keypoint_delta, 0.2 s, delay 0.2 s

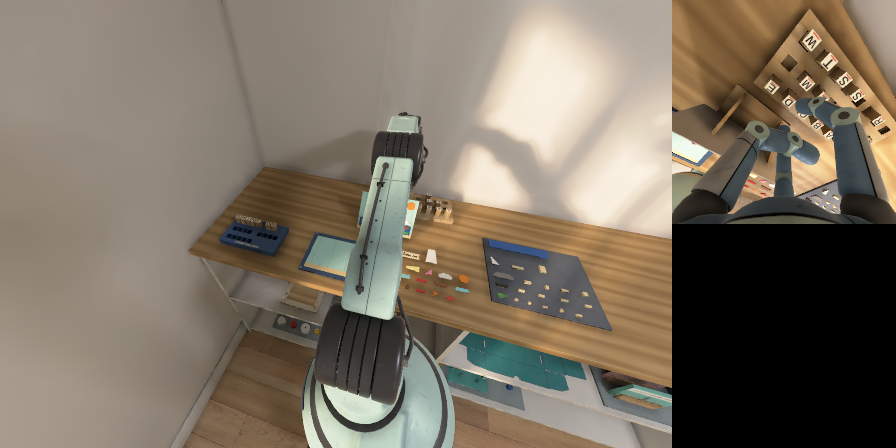R 223 609 798, -4 100 2, 100 4 -4, 35, tips 0 29 102, 21 12 147, -21 12 147. Base. Head -73 46. Camera 728, 0 72 70, 100 0 0

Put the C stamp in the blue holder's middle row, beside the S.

R535500490514503505503498485t500500499i500500500m501500500 E500500
